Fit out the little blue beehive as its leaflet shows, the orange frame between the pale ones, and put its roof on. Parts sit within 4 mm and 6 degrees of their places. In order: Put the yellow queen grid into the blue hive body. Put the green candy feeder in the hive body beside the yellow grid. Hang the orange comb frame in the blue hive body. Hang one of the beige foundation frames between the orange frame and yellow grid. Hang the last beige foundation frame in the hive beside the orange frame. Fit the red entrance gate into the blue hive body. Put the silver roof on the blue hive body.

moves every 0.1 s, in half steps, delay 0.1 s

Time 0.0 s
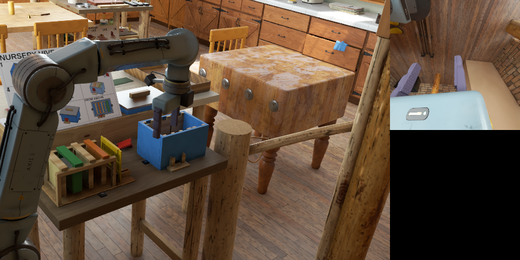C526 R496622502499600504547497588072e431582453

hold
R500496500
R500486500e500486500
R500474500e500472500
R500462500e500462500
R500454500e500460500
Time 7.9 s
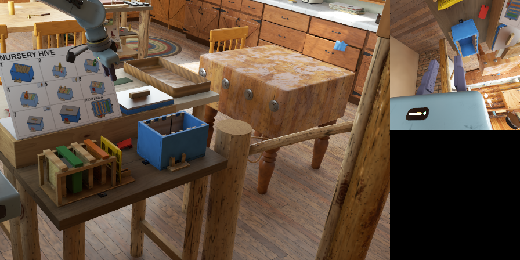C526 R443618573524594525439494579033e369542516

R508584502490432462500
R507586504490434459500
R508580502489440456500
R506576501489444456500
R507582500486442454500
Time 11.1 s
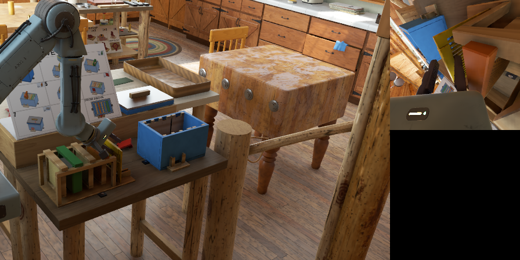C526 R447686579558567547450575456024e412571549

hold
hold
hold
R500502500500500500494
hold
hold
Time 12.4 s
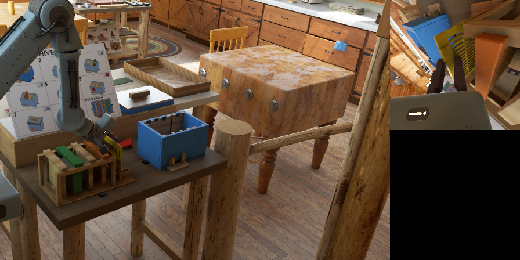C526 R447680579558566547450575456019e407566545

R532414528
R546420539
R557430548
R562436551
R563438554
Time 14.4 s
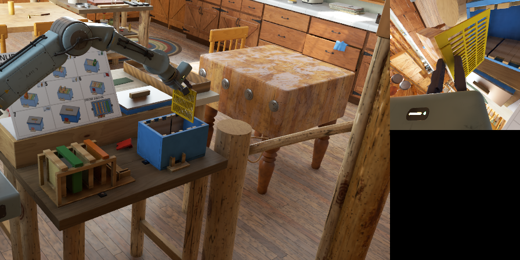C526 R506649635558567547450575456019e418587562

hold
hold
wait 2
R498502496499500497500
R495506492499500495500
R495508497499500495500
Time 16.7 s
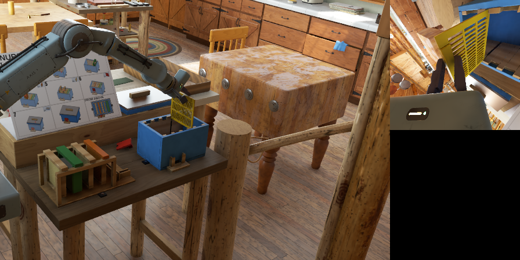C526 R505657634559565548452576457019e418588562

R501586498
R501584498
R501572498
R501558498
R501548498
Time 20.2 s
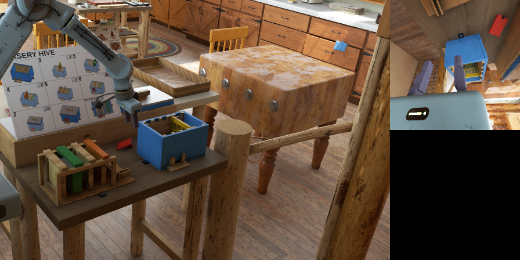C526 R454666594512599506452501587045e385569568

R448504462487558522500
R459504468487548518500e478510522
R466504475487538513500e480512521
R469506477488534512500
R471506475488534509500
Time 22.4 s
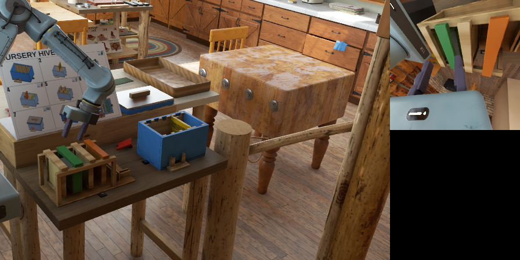C526 R419673568469591473569541560045e368580584

R510522471
R509528466
R502532473
R495534481
R491530488499500502500
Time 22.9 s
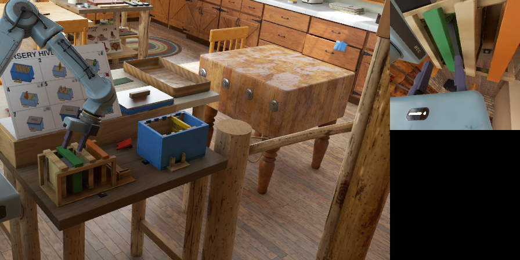C526 R420681560469591473569541560045e374584586

R492524490
R494520494
R495514497
R497506498
hold
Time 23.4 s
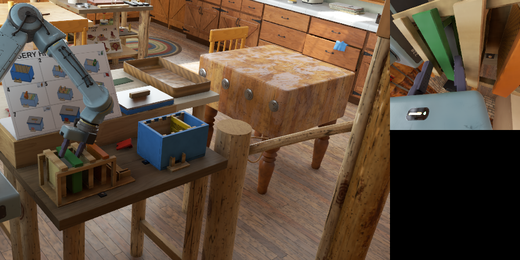C526 R419686558468591473568542559045e375587588

R500500500
R500500500500500500483
hold
hold
hold
R500500500501500498496
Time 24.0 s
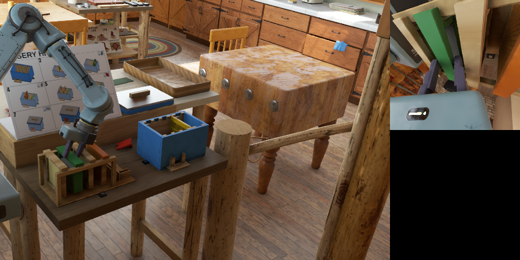C526 R419686558468591473568542559030e375587588

hold
hold
hold
R500488500
R500472500
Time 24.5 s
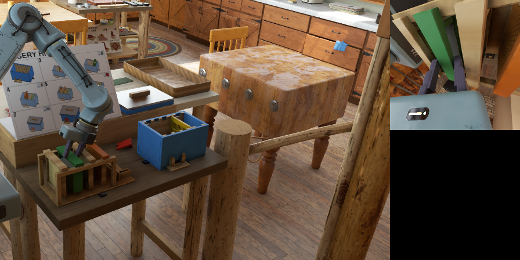C526 R419685558468591473569542560030e375587587

R500446500
R502420501e474450470
R500404500e468442460
R500398500e469438451
R502398501
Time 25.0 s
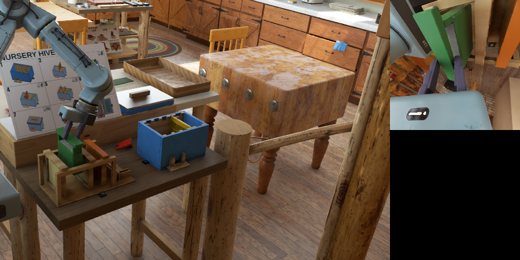C526 R419663558469591473569541560030e367572577

R504408505499496502500
R513430513499484502500
R526454523500472500500
R540478534498456499500
R551494543497444501500
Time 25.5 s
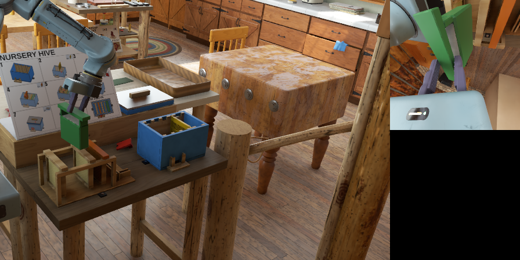C526 R424646563475591466554542573030e365564570

R559500549497436501500
R563500554497432498500e514524523
R561500553497430498500e512524523
R562502556497430501500
R565502555497430501500
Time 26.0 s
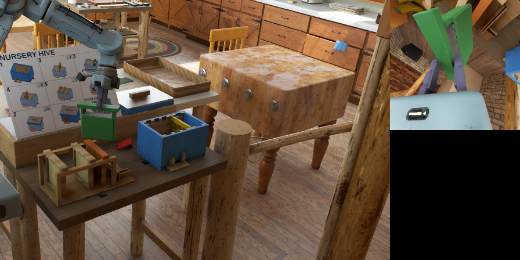C526 R441646578501589455500545589030e370570575

R565500558498430499500
R563500559498430499500
R563500559497430498500
R566500561497430498500
R567500563499430497500
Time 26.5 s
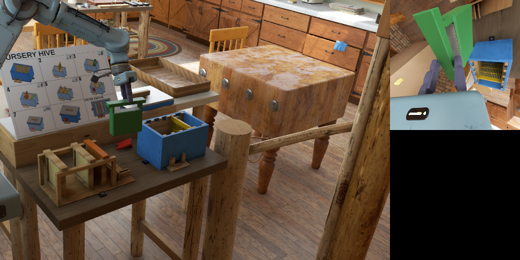C526 R459647594530588463445548569030e377573576

R568500566499430497500
R568500569499430497500
R573500572500430496500
R573500572502430497500
R574498575502428497500
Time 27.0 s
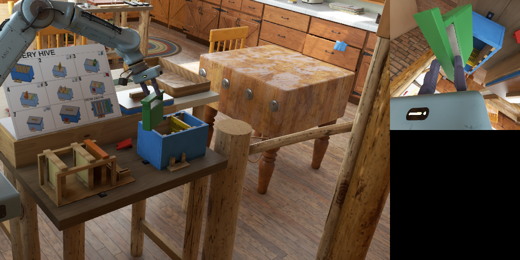C526 R478647613548587490415549520030e391577574

R571498576500430496500
R570500577500430496500
R568500573502432497500
R563500566504436498500
R556500559504444498500
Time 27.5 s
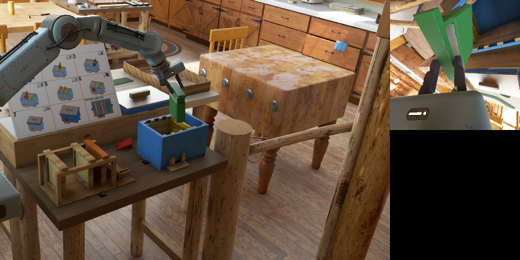C526 R497647633547586522422552465030e413590569

R546504551502454497500
R537516539502464497500
R525544524501478498500
R515574514499492502500
R507590509498498503500
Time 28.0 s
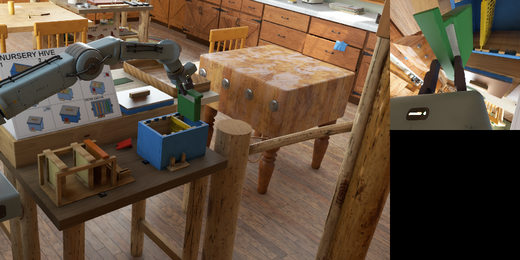C526 R505654642540585534435553446030e425607569

R506590506498498503500
R503576502498500503500
R503558502498500503500
R502538501
R502524501499500502500
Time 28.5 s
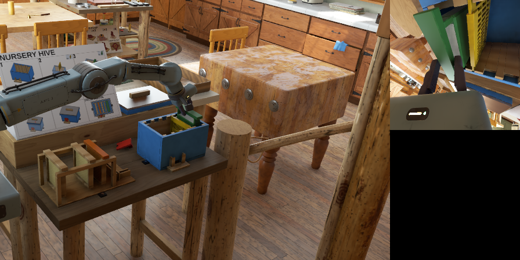C526 R507676644537587532433549444030e428624572

R500508500
hold
hold
hold
hold
R503502499496500495500
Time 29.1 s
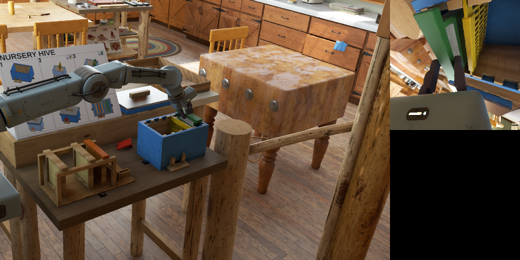C526 R507677644536588532433548444030e429626572

R505506496493500491500
R503510499494500494500
R500508500497500498500
R500510500
R500508500
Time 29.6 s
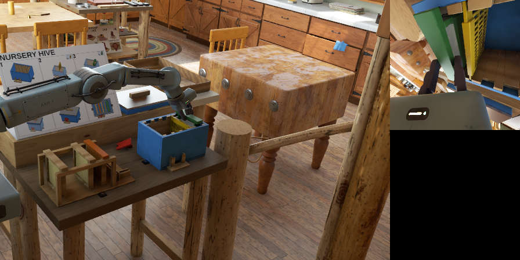C526 R507679643539588528435548442030e428628573

R497506501
R496502502502500501500
R498500503503500502500
R500504500503500502500
R501508498503500502500
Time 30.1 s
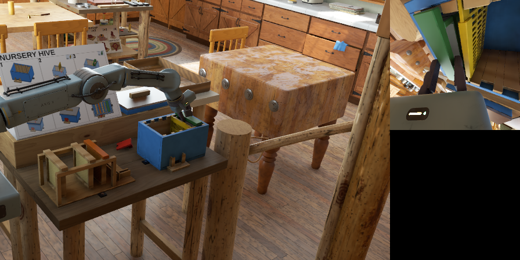C526 R507681644538588529434548442030e428628573

R501506498
hold
hold
hold
hold
hold
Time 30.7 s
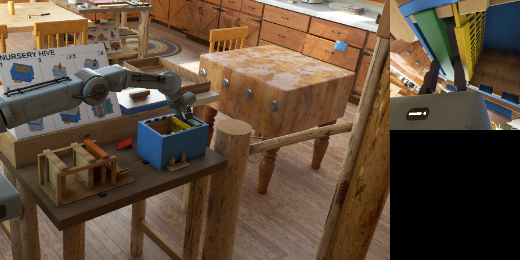C526 R507683643538588530434548443030e429628573

R500500500502500501510
R500500500502500501507
hold
R502498501
hold
hold
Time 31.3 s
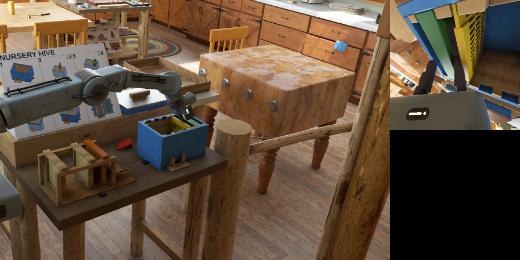C526 R507683643537588531433548443037e429629573

hold
R497486498
R491474492
R483458485
R476450478498500499497
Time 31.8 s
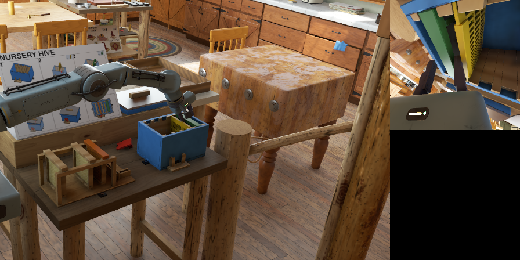C526 R506680643537588531434548443037e428623572

R461458465493502500497e466400491
R446470454490504501497
R435480442486506501500
R426488430480508502500
R419490426479508504500
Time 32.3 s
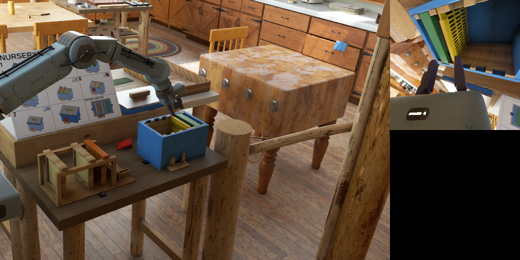C526 R494670632538589524432544442034e418596569

R417492424479508504500
R418492423477508503500
R417494424477508503500
R420496427477508503500
R428498433480508502500
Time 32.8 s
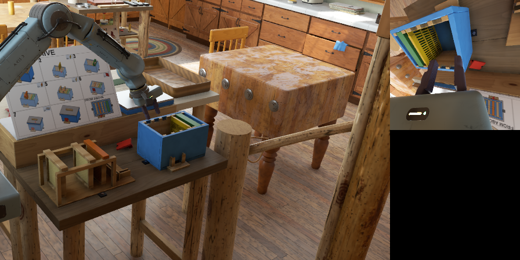C526 R472668611537593504427532440034e400576566

R441500446483508501500
R455500459486506501500
R461500465487504502500e465486504
R461502465489502503500
R447502452485502502500
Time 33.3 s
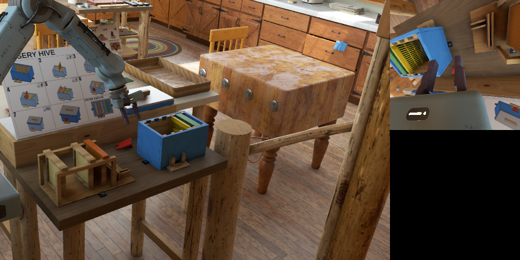C526 R456668596536593488423522441034e388568566

R433502437480502502500
R425502431479500504500
R426504432478498505500
R436504440478496505500
R447504452483496506500
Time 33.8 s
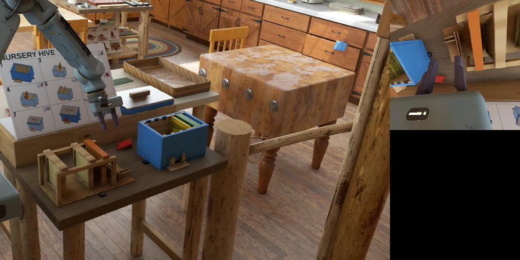C526 R438668580533590473422510438034e376562564

R464502467489498503500
R477502479492498502500
R487500490
hold
R500500500
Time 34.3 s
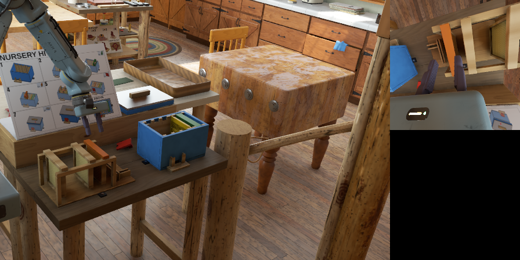C526 R429669571531588465424501435034e371560562

hold
hold
hold
R499512502
R497526505
R496540511497498501500
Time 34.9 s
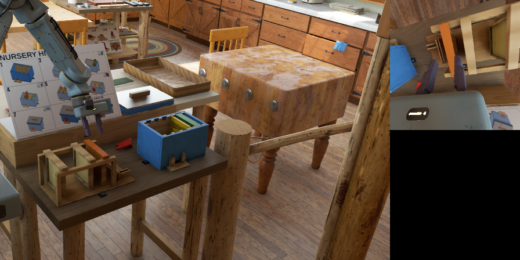C526 R429671572531588465424501435034e372561563

R495548513e500534542
R497546510
R500540504
R503530502
R503520502
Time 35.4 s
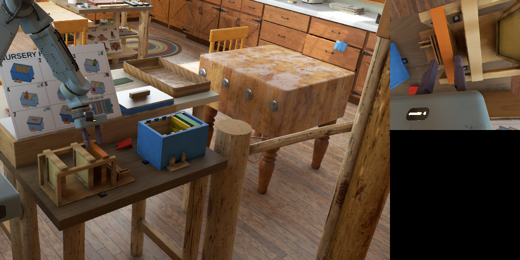C526 R428683574531588464424500435034e374570574

R502508501
R500502500
hold
R500500500500500500466
hold
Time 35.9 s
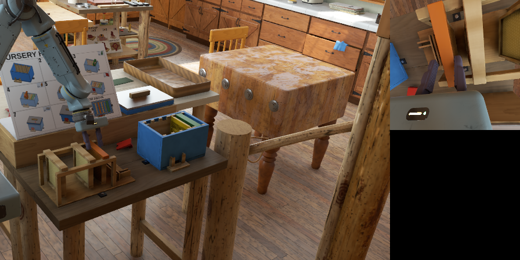C526 R429684574531588464424500435030e374571574

hold
hold
hold
hold
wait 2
R500486500
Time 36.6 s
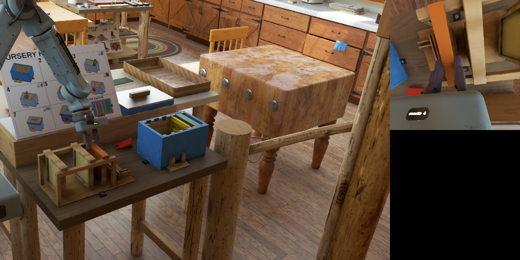C526 R429684574531588464424500435021e374571574

R500470500
R508444507
R517420515
R534412530
R548416541
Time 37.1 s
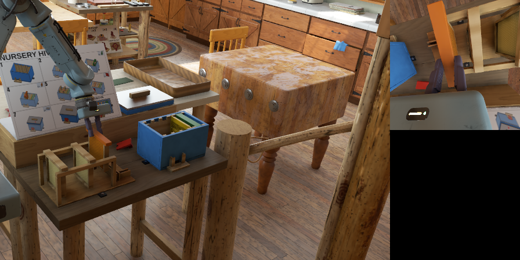C526 R432668578531588464424500435021e373562565

R556420550
R558422551
R562430556501498498500
R568440562e526524523
R573458565502500497500
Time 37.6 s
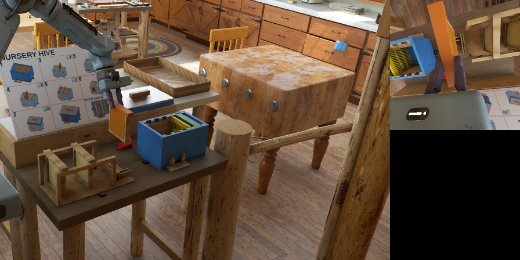C526 R447649591531588464425501434021e378562563

R576472571
R580486576503500495500
R577498577506500494500
R570502570
R567502564503500495500
